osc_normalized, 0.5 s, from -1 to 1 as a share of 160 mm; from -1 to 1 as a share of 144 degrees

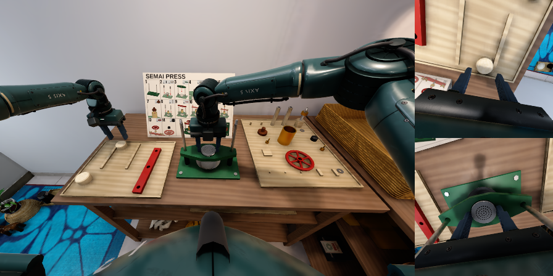R 461 8 101, 0 -1 -100, 1 -100 1, 55. L 554 403 68, 0 -1 -100, -1 100 -1, 54. Base. Head 2 42. Camera 113 2 465, 74 2 -67, 3 -100 0

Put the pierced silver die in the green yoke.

[0.001, 0.002, -0.003, 0.001, 0.000, 0.000, -0.21, 0.000, 0.000, 0.000, 0.000, 0.000, 0.000, 0.01, 0.000, 0.000, 0.000, 0.000, 0.000]
